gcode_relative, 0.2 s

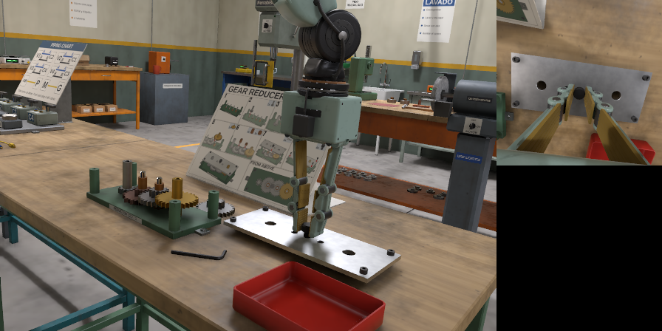R 726 -454 56, 0 0 -100, 0 -100 0, 25. Base. Camera 37 -883 356, 74 63 -24, 66 -75 7

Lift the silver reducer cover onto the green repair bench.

G91 G1 X0.0 Y0.0 Z-11.5 A0.0 B0.0 C0.0 S0.0
